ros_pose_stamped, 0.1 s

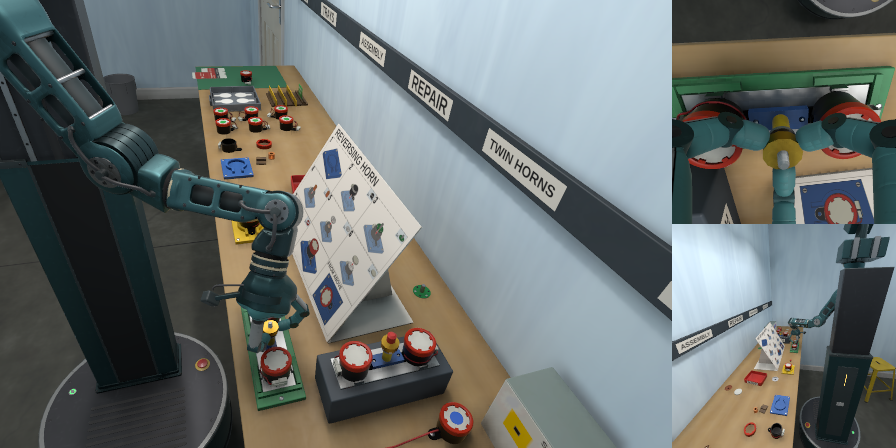R 324 356 56, -7 4 -100, -84 54 8, 25, tips 0 -21 136, 17 10 136, -18 11 136. Base. Camera 811 277 685, -74 29 -60, 30 95 8
pose: {position: {x: 0.3240, y: 0.3563, z: 0.0557}, orientation: {x: 0.479, y: -0.877, z: -0.034, w: 0.020}}
gripper: {position: 0.0245}
thumb: {thumb_x: 0.0000, thumb_y: -0.0213, thumb_z: 0.1355}
index: {index_x: 0.0167, index_y: 0.0096, index_z: 0.1358}
middle: {middle_x: -0.0182, middle_y: 0.0105, middle_z: 0.1357}
base: {forward: 0.0000, left: 0.0000, turn_left: 0.000}

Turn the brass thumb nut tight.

pose: {position: {x: 0.3254, y: 0.3568, z: 0.0561}, orientation: {x: 0.253, y: -0.967, z: -0.034, w: 0.013}}
gripper: {position: 0.0094}
thumb: {thumb_x: 0.0000, thumb_y: -0.0154, thumb_z: 0.1324}
index: {index_x: 0.0084, index_y: 0.0049, index_z: 0.1303}
middle: {middle_x: -0.0095, middle_y: 0.0055, middle_z: 0.1302}
